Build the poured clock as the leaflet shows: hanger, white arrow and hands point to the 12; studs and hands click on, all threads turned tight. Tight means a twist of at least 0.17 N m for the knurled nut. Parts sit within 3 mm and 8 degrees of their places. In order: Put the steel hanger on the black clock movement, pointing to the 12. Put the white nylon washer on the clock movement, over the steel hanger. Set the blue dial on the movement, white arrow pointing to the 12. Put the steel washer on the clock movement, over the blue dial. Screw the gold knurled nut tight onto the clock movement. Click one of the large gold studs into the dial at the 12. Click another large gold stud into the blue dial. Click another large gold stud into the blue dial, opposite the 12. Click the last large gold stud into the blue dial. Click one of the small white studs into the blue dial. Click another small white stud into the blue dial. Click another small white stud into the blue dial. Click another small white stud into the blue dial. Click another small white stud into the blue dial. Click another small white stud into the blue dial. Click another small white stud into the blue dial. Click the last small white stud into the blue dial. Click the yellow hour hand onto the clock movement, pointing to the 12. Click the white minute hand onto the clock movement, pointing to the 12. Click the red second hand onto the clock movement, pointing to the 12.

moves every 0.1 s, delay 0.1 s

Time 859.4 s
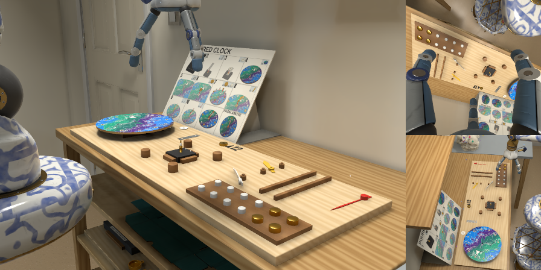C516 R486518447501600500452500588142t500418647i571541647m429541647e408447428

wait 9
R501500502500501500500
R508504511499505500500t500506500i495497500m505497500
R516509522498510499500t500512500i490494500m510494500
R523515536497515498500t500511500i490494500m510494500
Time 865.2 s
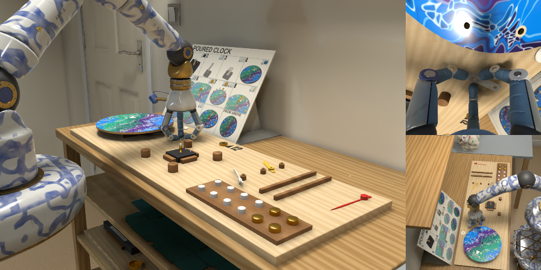C516 R483584535500600500580500560022t500481632i516509632m484509632e433477489

Rt500503500m504498500
Rt500503500i500501500m500501500
R500503499t500504500m500501500
Rt500499500i499500500m501500500
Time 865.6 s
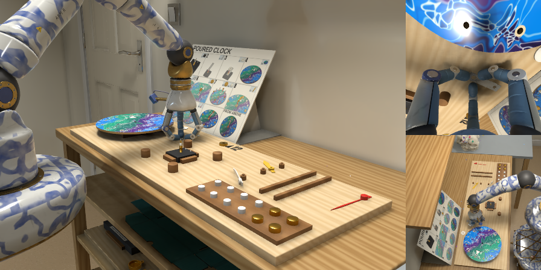C516 R483584535500600500580499560018t500485632i516509632m484509632e433477489

Rt500500499i496498498m504498498
Rt500501499i494497498m505497498
R500500499t500502499
R500496499
R500490500
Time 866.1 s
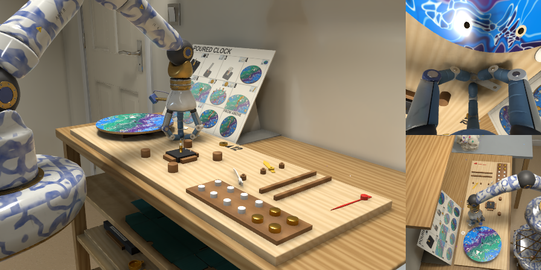C516 R483583535500600500580500560018t500485632i516508632m484508632e433477489

R500483500i495498497m506498497
R500474496
R501464490
R501466477
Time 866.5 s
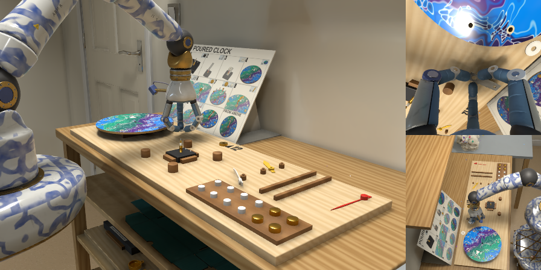C516 R483575534500600500580500560017t500485632i516508633m484508633e432474486

R502479460
R503492448
R504498444
R503499444499501501500
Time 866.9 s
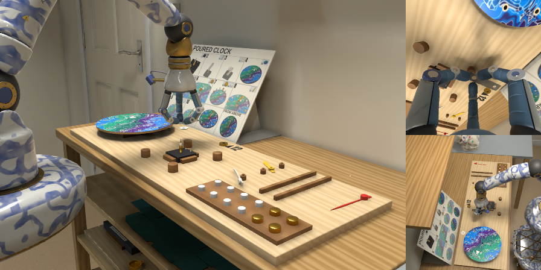C516 R484567517501600501580499560017t500485632i516508633m484508633e429464475

R503500446
R503502454
R502505468
R501506482i494498496
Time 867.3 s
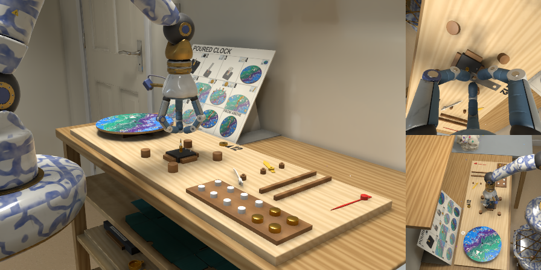C516 R485568496500600500581500559017t500485632i516508633m484508633e428458464

R500504493
R500501498t500501499
hold
hold
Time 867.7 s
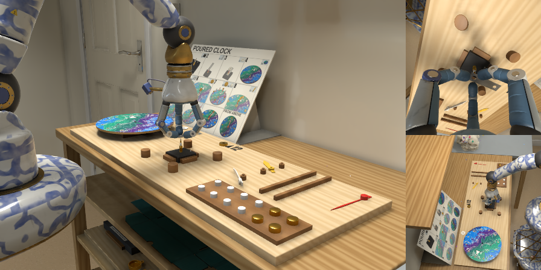C516 R485569493500600500581500559017t500485632i516508633m484508633e428457463

R498501499500497500500
R496504498500494500500
R497508498500495500500
R499512499
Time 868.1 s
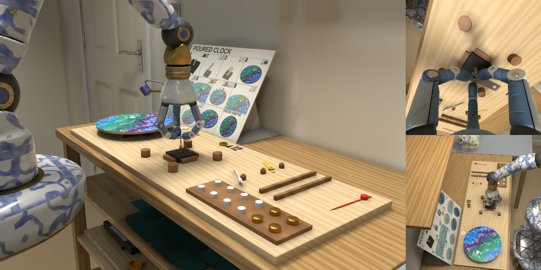C516 R484571492500600500577500563017t500485632i515508633m484508633e428457463

R500518499t500502499i495498498e505506510
R499526499i496500500
R499527499
R501513500
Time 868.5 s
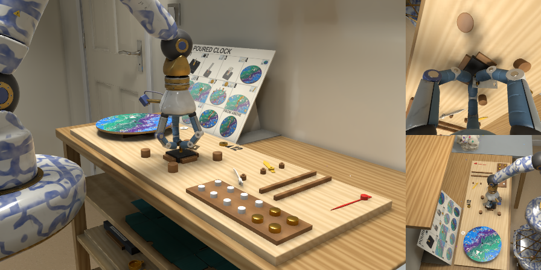C516 R484578492500600500577500564011t500487631i512506630m488506630e430459466

Rt500501500i498499500m502499500
R500500500
Rt500502500
Ri497499499m502499500
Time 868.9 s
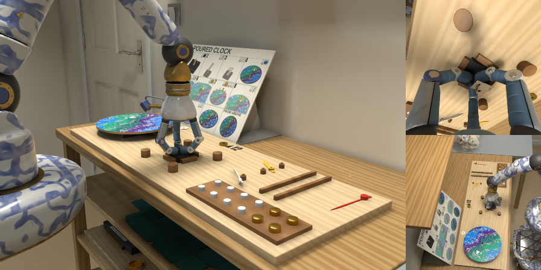C516 R484580492500600500577500564009t500488631i511506631m489506630e432460467

hold
Rt500501500m503499499
Ri497499499
hold
hold
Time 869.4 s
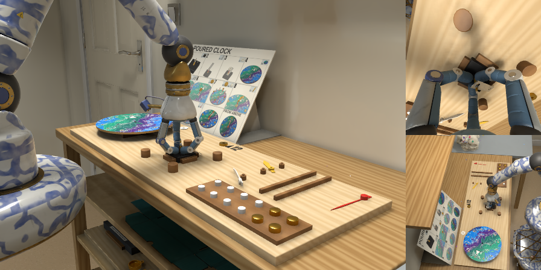C516 R484580492500600500577500564007t500490631i511506631m489506631e432460467

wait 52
R500499500500501500500t500497501i500501500m500501500
R500499500500505500500t500491502i505504501m495504501
R501498500500509500500t500488501i509506501m491506501
R501495501500513500500t500491501
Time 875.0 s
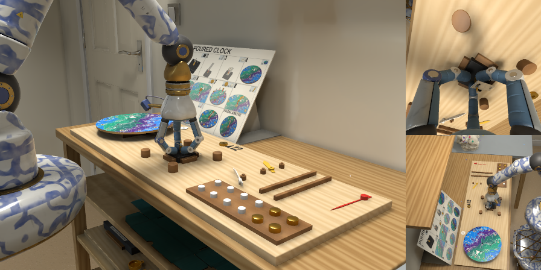C516 R484580492500600500580500560015t500484632i513508632m487508632e432460467

R501491501500515500500
R501487502500512500500
R502485502500507500500
R503487502
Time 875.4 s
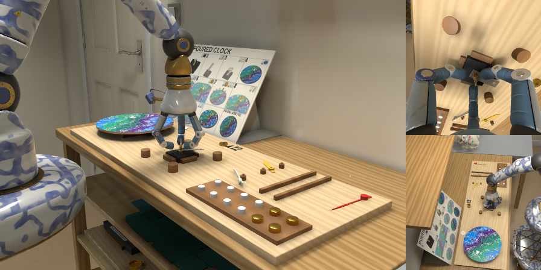C516 R484575493500600500589500545029t500477633i520512632m480511632e430459467

R503491502
R501495502
R500498501
hold
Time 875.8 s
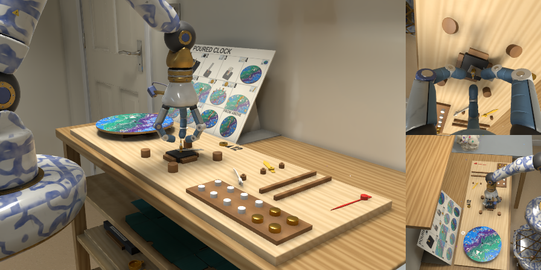C516 R485572493500600500590500544030t500477633i520512632m480512632e429459466

hold
R500503500
R500507500
R500513499
R499517499
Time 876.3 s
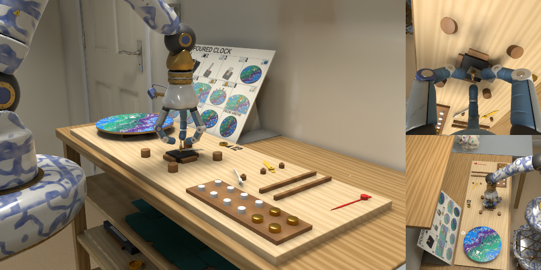C516 R485574493500600500590500544030t500477633i520512632m480512632e429459467

R499514499
R500507499
R500503500
hold
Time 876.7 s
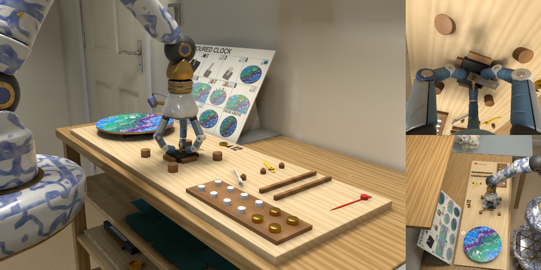C516 R485579493500600500590500544030t500477633i520512632m480512632e431461469

hold
hold
Rt500504500i498499500m502499500
Rt500506500i496497500m504498500
hold
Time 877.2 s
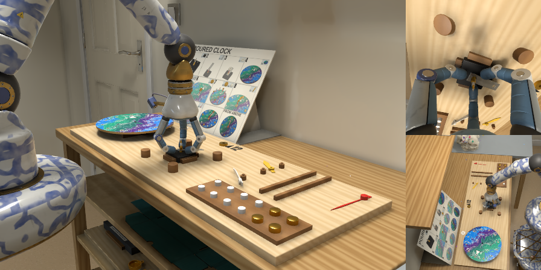C516 R485579493500600500590500544027t500479633i519511632m481511632e431461469

Rt500504500i496498500m504498500
Rt500503500i496498500m504497500
Rt500503500i496498500m504497500
Rt500504500i501500500m499500500
